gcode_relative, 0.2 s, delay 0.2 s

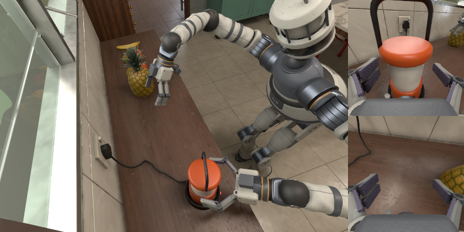R 620 -133 146, 48 13 -87, 17 -98 -5, 120. L 555 261 130, 81 -54 -23, -55 -83 0, 120. Camera 663 434 716, -13 -60 -79, -95 31 -8

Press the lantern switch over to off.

T1 G91 G1 X0.0 Y-0.1 Z0.0
T2 G91 G1 X-30.4 Y20.5 Z14.9 A0.0 B0.0 C0.0 S119.4
